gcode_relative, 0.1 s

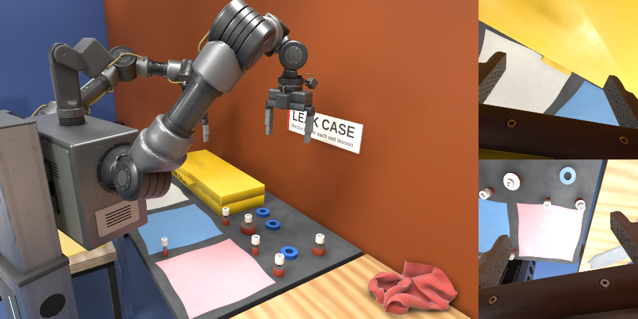R 433 -423 1179, 0 0 -100, 0 -100 0, 110. L 609 122 1034, 2 0 -100, -2 -100 0, 110. Base. Camera -350 -877 1427, 74 59 -34, 63 -78 1

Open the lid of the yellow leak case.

T2 G91 G1 X-11.5 Y-1.1 Z-12.3 A-0.3 B-1.9 C-2.0 S110.0
